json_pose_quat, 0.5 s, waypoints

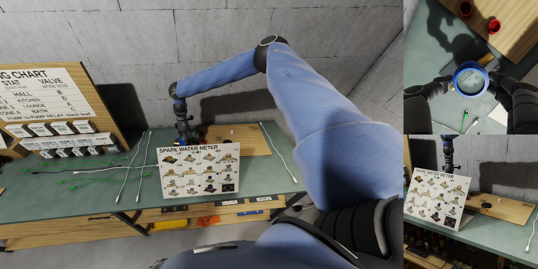R 809 -94 97, 0 0 -100, -94 -34 0, 72, tips 0 -49 176, 15 46 178, -15 45 178. Base. Head -16 46. Camera 137 -27 828, 66 -19 -72, -28 -96 0
{"arm": {"position": [0.809, -0.094, 0.097], "rotation": [0.001, -0.819, 0.573, -0.002], "gripper": 0.072, "thumb": [0.000, -0.049, 0.176], "index": [0.015, 0.046, 0.178], "middle": [-0.015, 0.045, 0.178]}, "base": [0.000, 0.000, 0.000], "head": [-0.279, 0.803]}

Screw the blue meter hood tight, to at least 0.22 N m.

{"arm": {"position": [0.809, -0.096, 0.097], "rotation": [0.002, -0.434, 0.901, 0.001], "gripper": 0.057, "thumb": [0.000, -0.036, 0.175], "index": [0.015, 0.037, 0.177], "middle": [-0.015, 0.037, 0.177]}, "head": [-0.277, 0.803]}
